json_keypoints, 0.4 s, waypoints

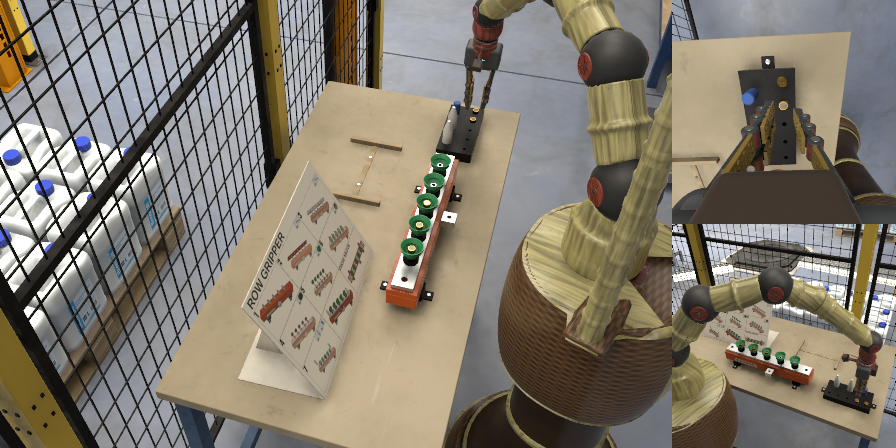R 565 -461 922, 0 0 -100, -94 -33 0, 27. Base. Camera -142 1054 2136, 44 -54 -72, -79 -61 -2
{"arm": {"points": [565.0, -461.4, 1042.3, 587.4, -453.4, 922.4, 543.5, -468.9, 922.2]}, "base": [0.0, 0.0, 0.000]}

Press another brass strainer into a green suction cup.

{"arm": {"points": [565.3, -460.5, 1029.2, 588.3, -453.3, 909.3, 544.4, -468.9, 909.1]}}
